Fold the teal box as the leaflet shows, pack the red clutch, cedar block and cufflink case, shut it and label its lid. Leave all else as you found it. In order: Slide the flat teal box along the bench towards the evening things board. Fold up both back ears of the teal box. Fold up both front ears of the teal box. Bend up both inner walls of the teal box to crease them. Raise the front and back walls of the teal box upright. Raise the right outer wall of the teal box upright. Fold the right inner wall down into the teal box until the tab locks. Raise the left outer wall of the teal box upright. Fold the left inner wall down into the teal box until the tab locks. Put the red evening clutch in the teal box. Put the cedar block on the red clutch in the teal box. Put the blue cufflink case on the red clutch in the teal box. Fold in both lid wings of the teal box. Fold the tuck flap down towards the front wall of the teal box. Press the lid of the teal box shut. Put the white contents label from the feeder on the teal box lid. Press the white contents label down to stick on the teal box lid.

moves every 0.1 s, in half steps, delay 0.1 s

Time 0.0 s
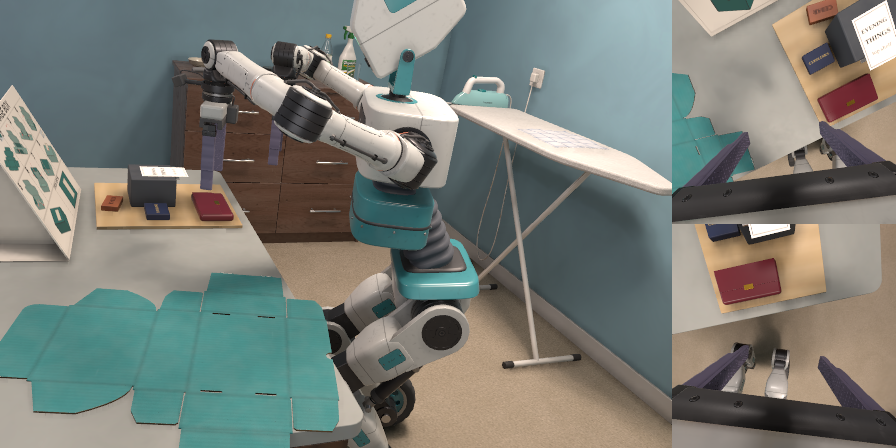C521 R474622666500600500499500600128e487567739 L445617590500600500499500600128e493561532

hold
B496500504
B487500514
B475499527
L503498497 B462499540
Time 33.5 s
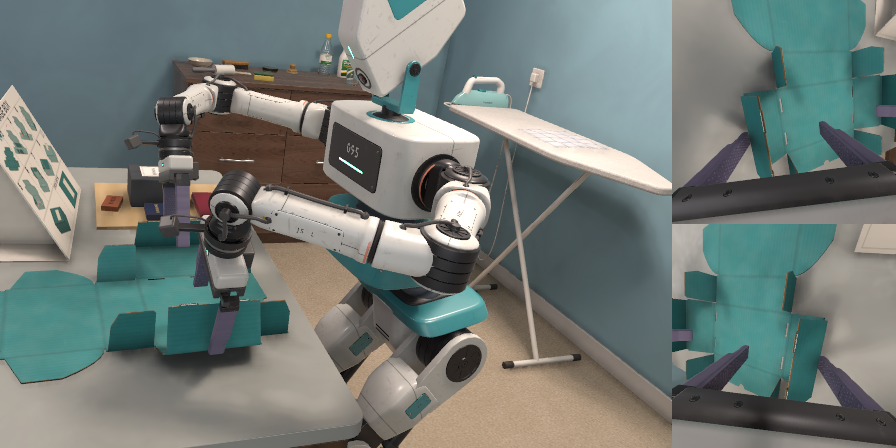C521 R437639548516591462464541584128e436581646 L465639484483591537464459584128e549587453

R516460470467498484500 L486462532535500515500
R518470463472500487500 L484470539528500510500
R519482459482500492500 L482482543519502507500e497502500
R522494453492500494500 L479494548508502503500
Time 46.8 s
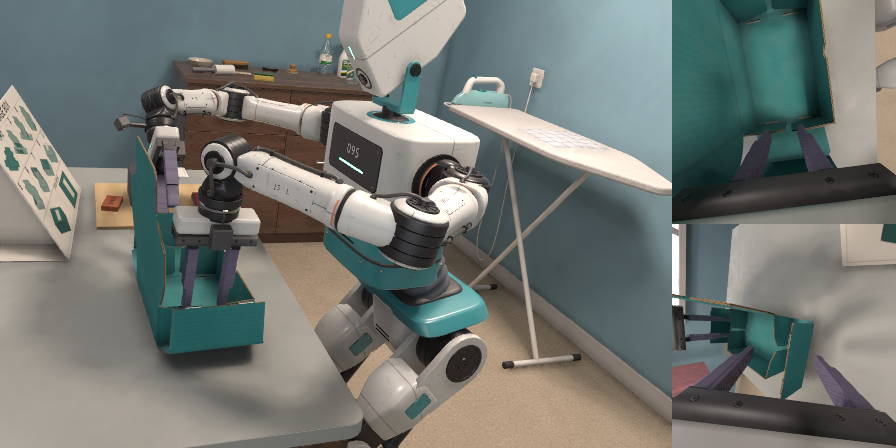C521 R430632558527572436470569566112e443592668 L463638486492600506592505539048e538582457

R518534457
R510504469
R504482478500504503500
R505472482498506504500
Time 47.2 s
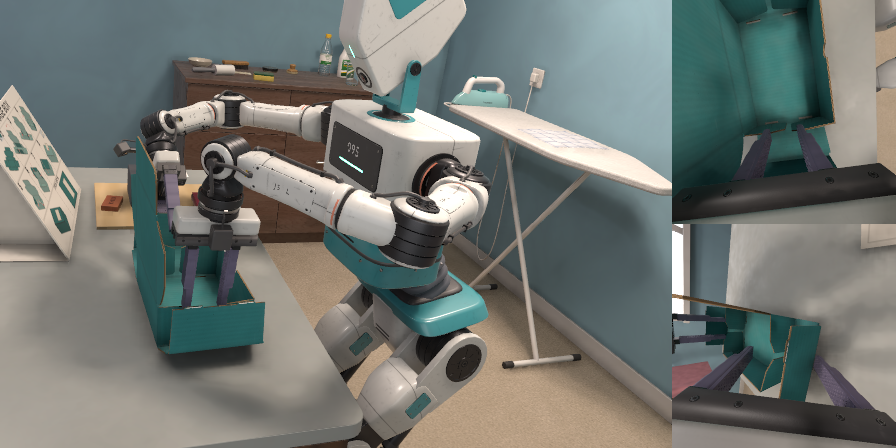C521 R433640550528571435471571564112e441594664 L463638486492600505592505539048e538582457

R507470481498506504500
R507474478497506506500
R503478473495510510500
R499484472495516512494
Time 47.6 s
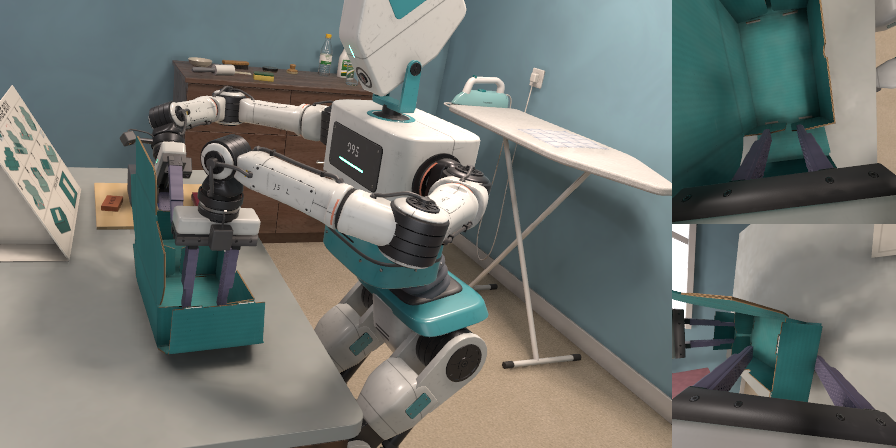C521 R435633546523571433471571564112e441592663 L463638486492600505592505539048e538582457

R499488472494516514500
R503494473494516514489
R503498473492516515500
R503498473492516515495
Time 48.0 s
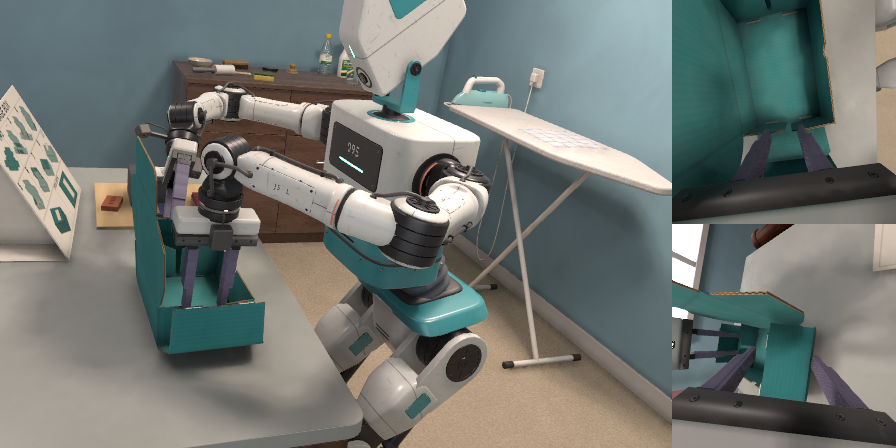C521 R435630541507569428471570565102e441589663 L463638486492600505592505539048e538582457

R503500473495514512500e495488486
R501504475499512511483e493484480
R497512484509510516500e490482468 Le500504500
R492516494519510521485e488480460
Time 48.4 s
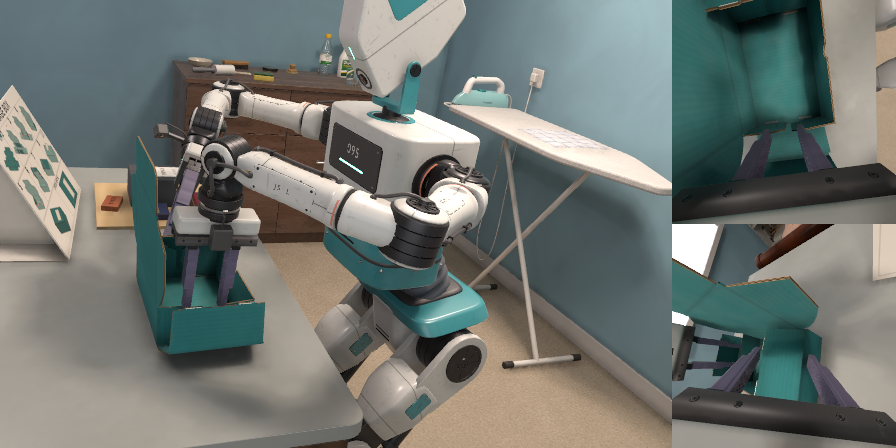C521 R436630536491567426471569566080e440586660 L463638486492600505592505539047e538582457

R490520498526508523500
R492522497527506524490
R487520498528506526500
R489520497528506526496
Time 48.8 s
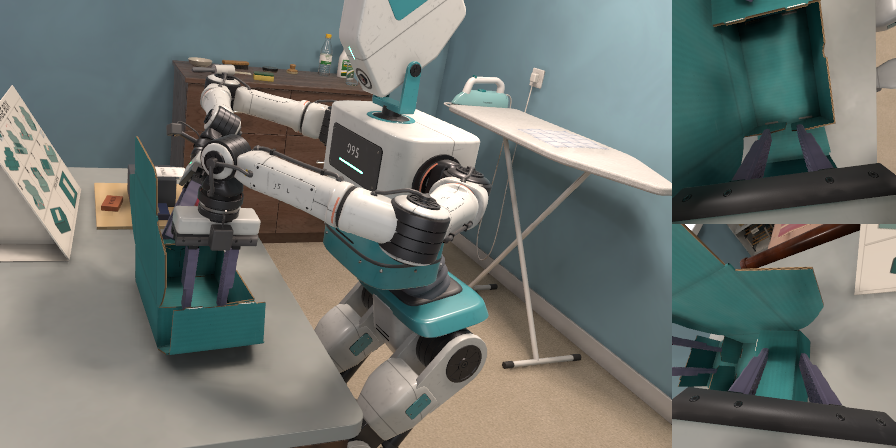C521 R435633536474576440465550579056e437581650 L463638486492600505592505539048e538581458

R489524497528506526500
R492524497528506526503
R493528493528504526500
R495532491527502527507
